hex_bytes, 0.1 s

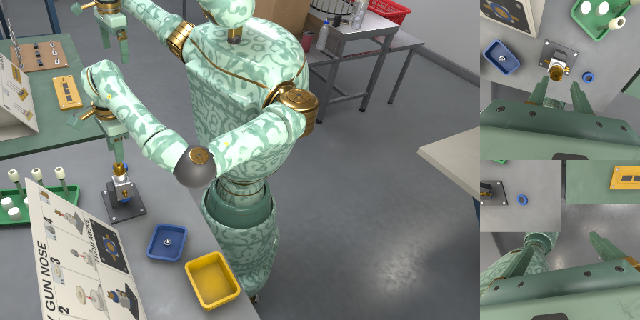R -336 507 1033, 1 100 0, -65 1 76, 110. L -270 629 711, -1 100 0, -58 -1 82, 44. Base. Camera 821, 6 66 75, 100 -9 0

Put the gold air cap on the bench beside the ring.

8008008008008008000007F77F38777F47EB87A9A7800800800
